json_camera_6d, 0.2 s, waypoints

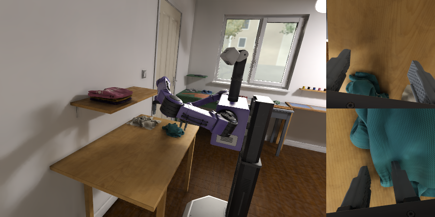R 172 180 1565, -31 93 -18, -92 -24 31, 34. L -14 37 1195, -8 95 29, -93 -18 33, 90. Base. Camera 638, 7 -95 -29
{"right": {"position": [0.172, 0.180, 1.565], "rotation": [-0.250, -0.258, -0.933, -0.917, -0.245, 0.314], "gripper": 0.034}, "left": {"position": [-0.014, 0.037, 1.195], "rotation": [-0.369, 0.244, -0.897, -0.926, -0.176, 0.333], "gripper": 0.090}, "base": [0.000, 0.000, 0.000]}

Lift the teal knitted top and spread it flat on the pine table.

{"right": {"position": [0.169, 0.180, 1.567], "rotation": [-0.251, -0.258, -0.933, -0.917, -0.244, 0.314], "gripper": 0.025}, "left": {"position": [-0.014, 0.037, 1.195], "rotation": [-0.369, 0.244, -0.897, -0.926, -0.175, 0.333], "gripper": 0.090}, "base": [0.000, 0.000, 0.000]}
